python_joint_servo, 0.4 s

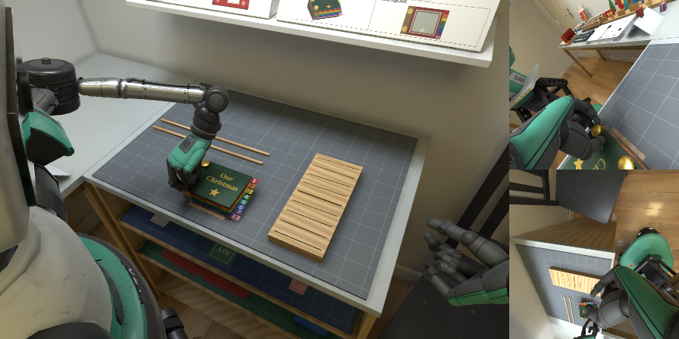R joints 60 66 -52 105 -69 67 -51, 500 -153 237, 18 97 -13, 1 -13 -99, 6, tips 15 32 124, 15 63 126, 7 44 74, -10 40 66, -21 39 60. L joints 65 71 -76 107 101 -109 -139, 316 332 69, -1 0 -100, 100 6 -1, 21, tips 16 -29 124, 23 -66 125, 5 -65 124, -10 -40 59, -22 -40 54. Torso joints 283. Base. Camera 142 -237 667, 38 59 -71, 81 -59 -6
right.servo_j([1.053, 1.152, -0.900, 1.826, -1.197, 1.171, -0.897])
right.gripper.move(0.006)
right.move_thumb(0.015, 0.032, 0.124)
right.move_index(0.015, 0.063, 0.126)
right.move_middle(0.007, 0.044, 0.074)
right.move_ring(-0.010, 0.040, 0.066)
right.move_little(-0.021, 0.039, 0.060)
left.servo_j([1.143, 1.238, -1.325, 1.863, 1.758, -1.894, -2.430])
left.gripper.move(0.021)
left.move_thumb(0.016, -0.029, 0.124)
left.move_index(0.023, -0.066, 0.125)
left.move_middle(0.005, -0.065, 0.124)
left.move_ring(-0.010, -0.040, 0.059)
left.move_little(-0.022, -0.040, 0.054)
torso.move(0.283)
base.move(0.000, 0.000, 0.000)

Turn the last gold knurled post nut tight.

right.move_index(0.015, 0.062, 0.125)
right.move_ring(-0.010, 0.040, 0.065)
left.servo_j([1.046, 1.419, -1.254, 1.845, 2.018, -1.560, -1.973])
left.gripper.move(0.025)
left.move_thumb(0.016, -0.026, 0.124)
left.move_index(0.023, -0.067, 0.125)
left.move_middle(0.005, -0.066, 0.124)
left.move_ring(-0.010, -0.040, 0.062)
left.move_little(-0.021, -0.039, 0.056)
